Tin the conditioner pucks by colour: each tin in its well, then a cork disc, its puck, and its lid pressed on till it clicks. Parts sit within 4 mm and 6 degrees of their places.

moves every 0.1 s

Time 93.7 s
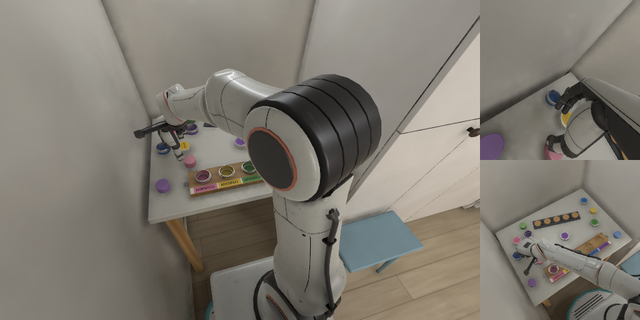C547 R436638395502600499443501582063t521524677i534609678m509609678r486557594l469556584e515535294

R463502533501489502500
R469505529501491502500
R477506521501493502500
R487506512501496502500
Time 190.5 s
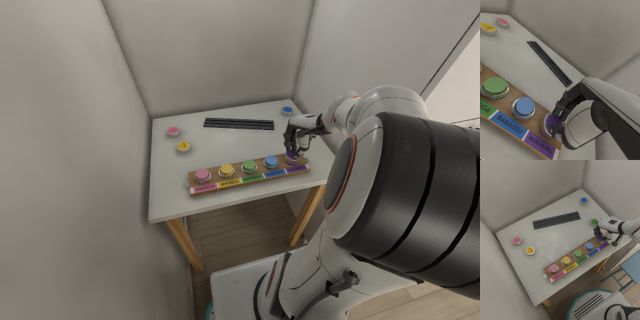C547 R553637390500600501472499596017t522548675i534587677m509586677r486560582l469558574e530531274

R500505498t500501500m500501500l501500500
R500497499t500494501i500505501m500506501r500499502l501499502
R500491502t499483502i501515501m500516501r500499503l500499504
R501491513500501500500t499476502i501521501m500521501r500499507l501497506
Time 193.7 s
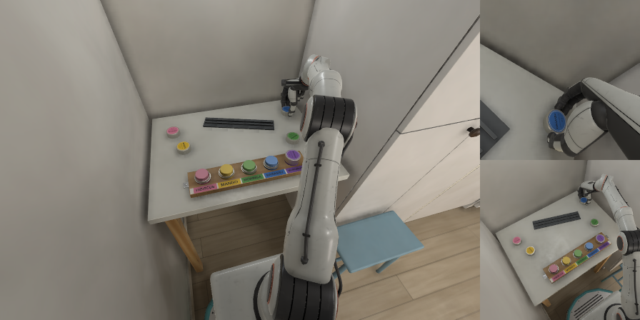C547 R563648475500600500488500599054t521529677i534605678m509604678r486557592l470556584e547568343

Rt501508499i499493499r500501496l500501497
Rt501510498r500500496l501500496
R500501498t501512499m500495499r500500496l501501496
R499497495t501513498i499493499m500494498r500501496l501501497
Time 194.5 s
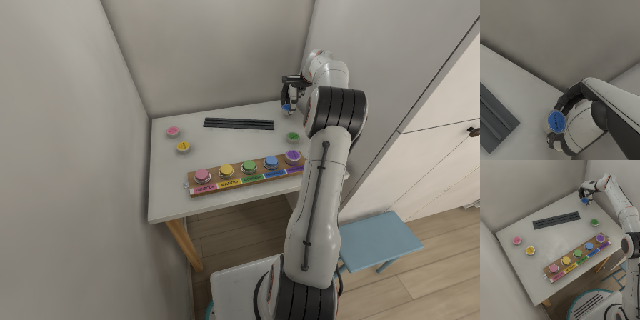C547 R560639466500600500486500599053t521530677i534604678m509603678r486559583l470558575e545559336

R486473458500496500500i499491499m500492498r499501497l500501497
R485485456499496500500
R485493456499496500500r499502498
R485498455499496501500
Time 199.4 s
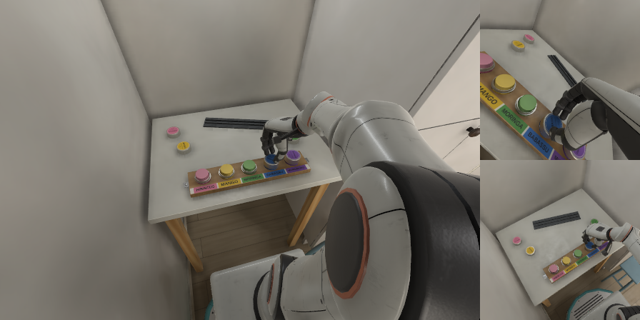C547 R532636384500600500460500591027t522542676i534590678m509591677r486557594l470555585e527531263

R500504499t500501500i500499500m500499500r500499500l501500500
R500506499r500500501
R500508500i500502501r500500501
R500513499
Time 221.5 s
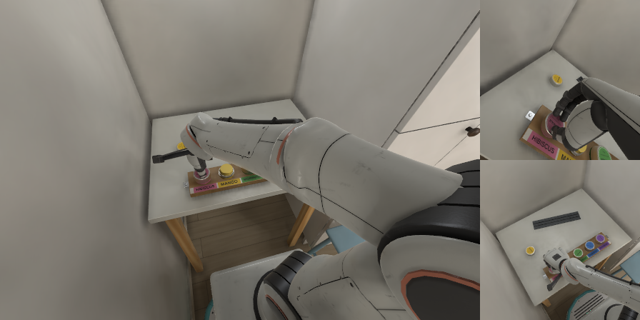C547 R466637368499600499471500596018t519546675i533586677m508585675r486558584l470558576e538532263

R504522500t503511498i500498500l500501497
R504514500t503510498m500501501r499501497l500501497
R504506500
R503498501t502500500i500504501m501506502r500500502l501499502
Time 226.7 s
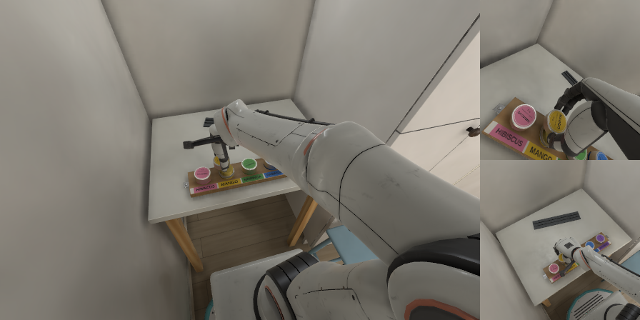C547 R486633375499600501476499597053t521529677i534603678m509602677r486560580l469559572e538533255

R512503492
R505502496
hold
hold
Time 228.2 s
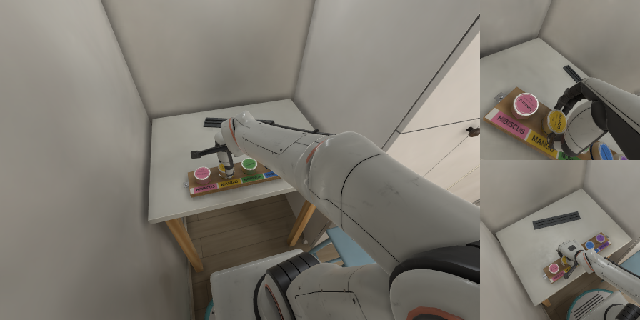C547 R489640373500600500476500597053t521529677i534603678m509602677r486560580l469559572e537533255

R501505500t500504500i500498500m500498500
R501503500t500499500i500501500m500501500r500499500
Rt500499500i500501500m500501500r500499500
Rt500499500i500502500m500502500
Rt500498500i500503500m500502500
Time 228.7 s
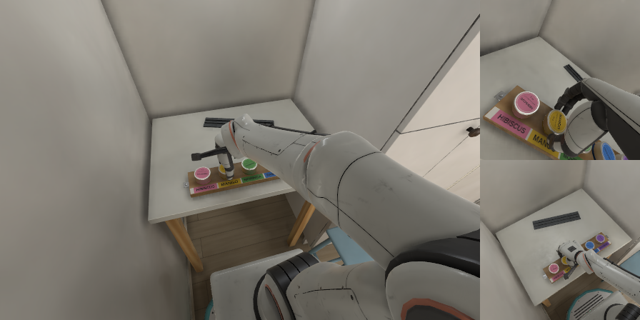C547 R489641373500600500476500597057t521527677i534606678m509605678r486559580l469559572e537533256

Rt500497500m500503500
Rt500498500r500500501l500499501
R500494500r500499502l501498505
R500489500t501504500i500497500m500497500r500498514l501496512
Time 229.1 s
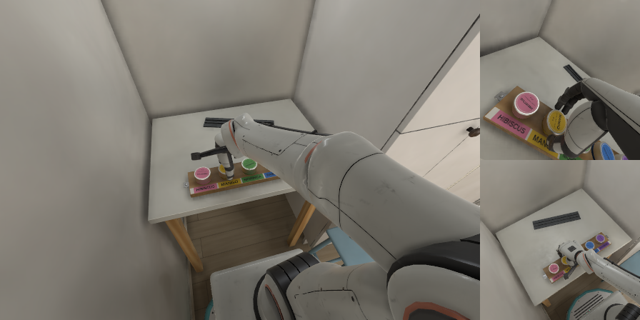C547 R489640373500600500476500597061t521525677i534608678m509607678r486558582l469558575e537533256

R501487500t501510500i500491500m500491500
R501489499t501513500i500488500m500488500
R501491500t500512500i500488500m500488500
R501495500t500510500i500494500m500494500
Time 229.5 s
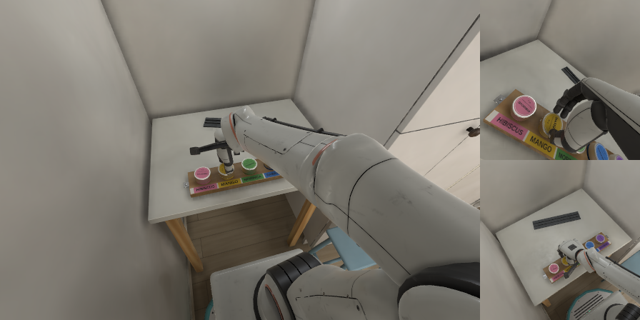C547 R489635373500600501476500597034t522539677i534594678m509595678r486557594l469555584e538533253

R501498500t500503500i500494500m500501500
Rt500503500
Rt500501499i499498499m500497499r500500499
R501501500t500507498i499496499m500492499r500500496l501501497
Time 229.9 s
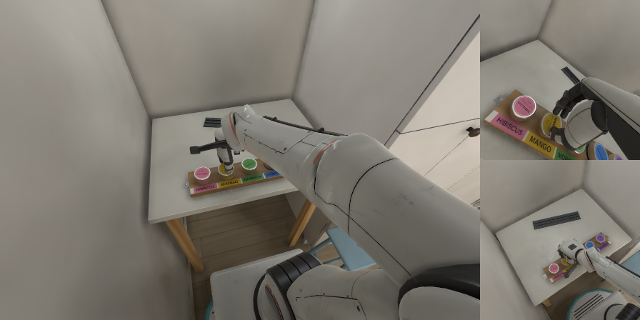C547 R489635373500600500476500597029t522543676i534591678m509594678r486557593l469555584e538534253

R501502500t501512497i499493498m500490498l501501496
R501504499t501511497m500492498r500500496
R501506498r500500496l501501496
R501509497r500500496
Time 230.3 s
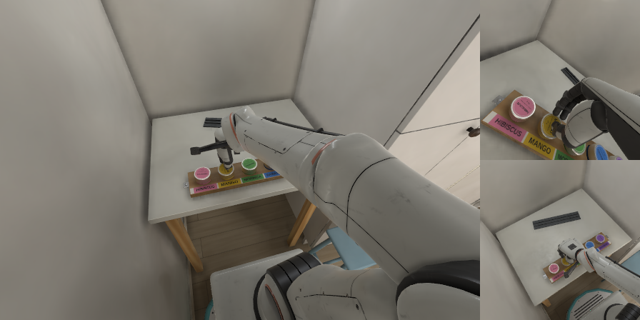C547 R489636374500600502476499597014t523555673i534588677m509590677r486557588l470557579e538533253

R501513497r500501496l501501497
R501517496t499497501i499498499m500497499r500501496l500501497
R501518495t499492502i500499500m500498499l500501497
R501520495t500493503r499502498
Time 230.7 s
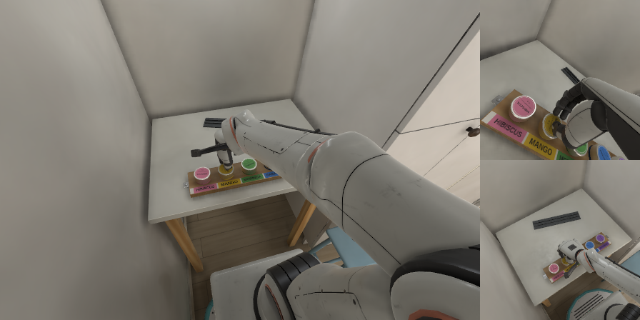C547 R488638375499600502476498597014t522555672i533589677m509591678r486558583l470558575e537533255

R502521495t500494503i500498500m500497499
Rt500495502m500496498
Rt500496502i499497499
hold
Rt500498501i499496499m500495498r500501499
R502521495t501499501m500494498r500501498l500501499
R502520495
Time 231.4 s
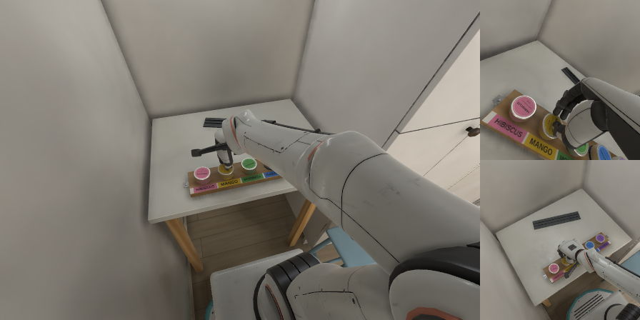C547 R488638375499600502476498597014t522555672i533589677m509591678r486560582l469558574e537533255

R502515495i500495499r500501498l500501498
R502507495
R503493495
R505476496i499495499r499501499
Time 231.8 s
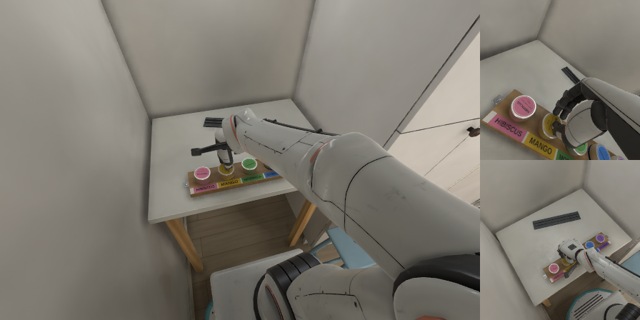C547 R489636374500600501476499597014t523555673i534589677m509591678r486561580l469559573e538533253

R511462500t499490502i500504500m500503499r500499502l501499502
R518456505t499472504i501523502m500522502r500498506l502497505
R526456507t499461503i500527502m500525502r500499508l501497509
R530457509t500469502i500526501m500525501r500499506l500498506
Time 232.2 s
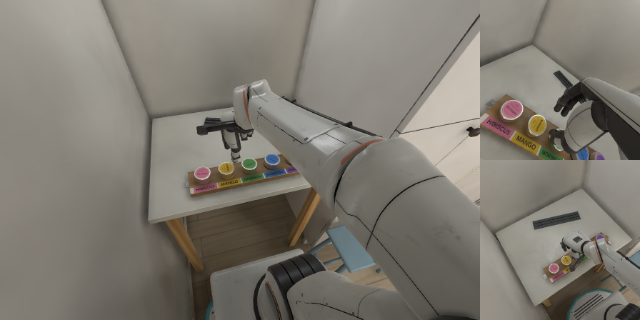C547 R496619375500600501476499597055t522529677i534606678m509606678r486559586l470556578e538535246

R529461508t500483500
R525467507r500500503l500500503
R518476505r500500503
R511486503r500500503
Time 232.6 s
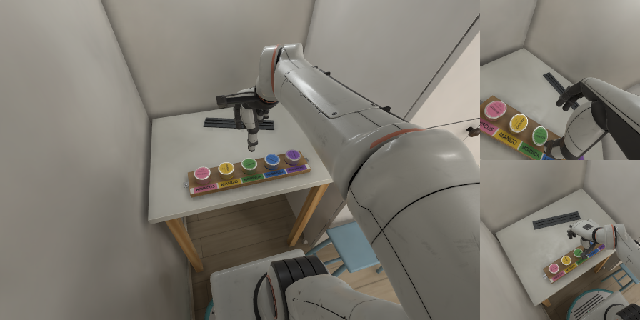C547 R507604378500600501476499597086t521512677i534620678m509620678r486559591l469556583e534536244

R505494502r500499502l501500502
R502497501
Rr500499501
Rr500499501
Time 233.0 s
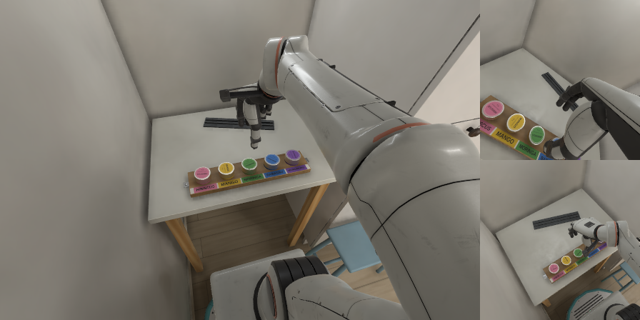C547 R508603378500600500476500597087t521512677i534620678m509620678r486558593l470556585e533536245

hold
hold
hold
hold
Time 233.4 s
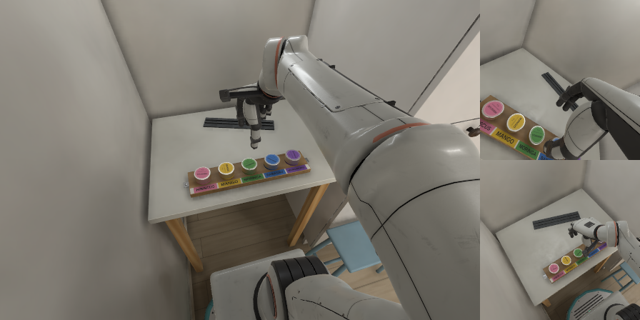C547 R508603378500600500476500597087t521512677i534620678m509620678r486557594l470556585e533536245

hold
hold
hold
hold
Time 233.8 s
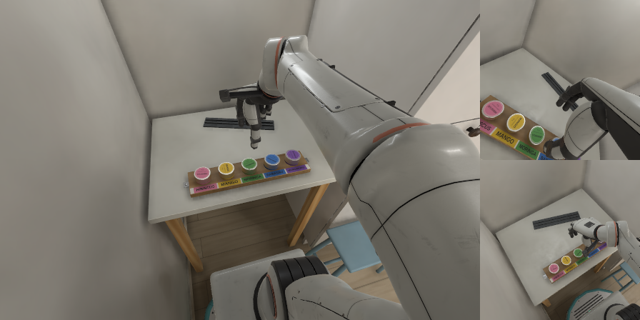C547 R508603378500600500476500597087t521512677i534620678m509620678r486557594l470556585e533536245

done
